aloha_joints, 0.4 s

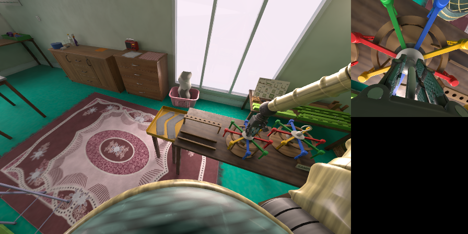R joints 143 49 -15 108 -58 -29 -151, 564 -617 178, 1 -1 -100, 34 94 0, 26. Torso joints 777. Base. Head -8 46. Camera 130 -12 871, 69 -9 -72, -14 -99 0
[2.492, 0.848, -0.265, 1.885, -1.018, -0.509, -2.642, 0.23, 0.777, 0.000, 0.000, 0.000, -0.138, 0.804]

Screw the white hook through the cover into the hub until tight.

[2.473, 0.820, -0.276, 1.883, -0.967, -0.481, -2.518, 0.00, 0.776, 0.000, 0.000, 0.000, -0.135, 0.805]
